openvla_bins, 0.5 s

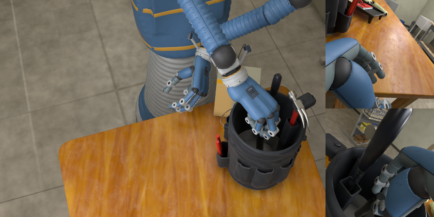R 353 62 1710, 14 64 75, 66 51 -55, 19, tips 26 52 198, 42 94 199, 11 99 199, -19 69 91. L 39 -48 2068, -76 52 39, -34 -83 45, 60, tips 26 -32 198, 42 -118 200, 11 -118 199, -18 -65 106. Camera 1782, -4 -55 -84

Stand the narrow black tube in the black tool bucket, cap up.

138 140 141 138 122 133 8 128 128 128 128 128 128 128 128 128 128 128 128 128 128 128 128 128 128 100 128 128 128 128 128 128 128 128 128 128 128 128
